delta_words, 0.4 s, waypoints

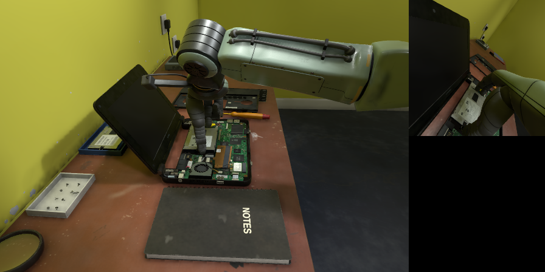R -16 323 595, 1 100 6, 5 -6 100, 90, tips 18 3 149, 30 115 151, 8 110 150, -13 49 71. Camera 359, -2 49 87, 100 4 0

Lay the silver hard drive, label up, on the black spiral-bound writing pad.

R right 14 up 10 tipnear 2 cw 7 tipleft 3 open 8t502494500i500500500m500504500r500498508
